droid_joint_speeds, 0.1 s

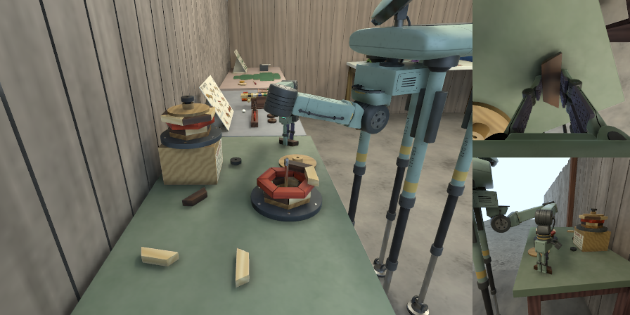R joints -6 105 86 131 76 83 -74, 395 -312 22, 0 0 -100, -78 -63 0, 29. Torso joints 607. Base. Camera 965 868 531, -23 -88 -42, -96 27 -4

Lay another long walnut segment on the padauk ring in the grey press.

[-0.01, 0.03, -0.08, -0.01, -0.07, 0.04, 0.01, 0.82, 0.000, 0.000, 0.000, 0.00]
